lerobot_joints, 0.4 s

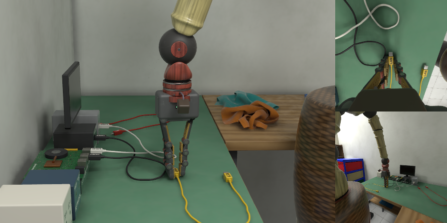R joints -46 17 40 103 0 20 82, 351 333 24, 0 0 -100, -60 -80 0, 14. Torso joints 246. Base. Camera -336 1111 432, 65 -71 -26, -74 -68 0
{"j1.pos": -45.9, "j2.pos": 17.0, "j3.pos": 40.1, "j4.pos": 102.9, "j5.pos": 0.3, "j6.pos": 19.5, "j7.pos": 82.2, "grip.pos": 11, "t1.pos": 246.4, "forward.pos": 0.0, "left.pos": 0.0, "turn_left.pos": 0.0}

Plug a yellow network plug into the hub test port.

{"j1.pos": -46.6, "j2.pos": 14.9, "j3.pos": 38.7, "j4.pos": 103.6, "j5.pos": 0.3, "j6.pos": 22.3, "j7.pos": 79.9, "grip.pos": 0, "t1.pos": 246.4, "forward.pos": -0.1, "left.pos": 0.0, "turn_left.pos": 0.0}
